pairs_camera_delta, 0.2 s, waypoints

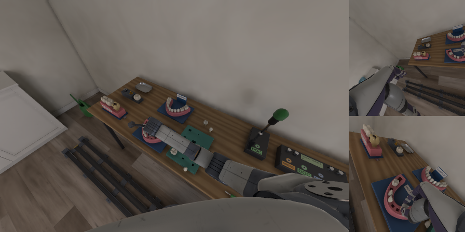R -139 103 749, -17 68 71, 1 -72 69, 2, tips 15 34 124, 16 57 126, 7 45 63, -10 42 56, -22 41 51. L -510 44 285, 0 65 76, 19 75 -64, 96, tips 15 12 123, 21 -106 124, 4 -106 125, -13 -107 122, -28 -104 102. Base. Head -11 50. Camera 744, 0 -65 -76

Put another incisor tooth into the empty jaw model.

R: position x=-19 y=-3 z=-4 rotation rx=+2.0 ry=+9.8 rz=+11.6 grip=-2 thumb thumb_x=+1 thumb_y=+15 thumb_z=-5 index index_x=+3 index_y=-17 index_z=-7 middle middle_x=+0 middle_y=+0 middle_z=+0 ring ring_x=+0 ring_y=+0 ring_z=+0 little little_x=+0 little_y=+0 little_z=+0 | L: position x=+0 y=+0 z=+1 rotation rx=+0.0 ry=+0.1 rz=+0.0 | base forward=+0 left=+0 turn_left=+0.0 | head pan=+0.1 tilt=+0.0
